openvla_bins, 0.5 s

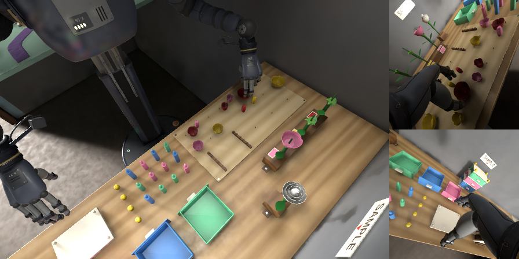R -365 174 556, 10 51 85, 54 70 -48, 96, tips 15 -12 123, 21 106 124, 4 106 125, -13 107 122, -28 104 102. L 212 -181 877, 10 52 85, -12 -84 53, 66, tips 15 -6 125, 24 -87 126, 6 -87 125, -10 -40 66, -22 -39 59. Base. Camera 742, -10 -51 -85

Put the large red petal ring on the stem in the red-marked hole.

128 128 128 128 128 128 255 128 128 128 128 128 128 128 128 128 128 128 128 128 128 128 128 131 135 129 127 130 176 128 128 128 128 128 128 128 128 128 128 128 128 128 128 128 128 128 128
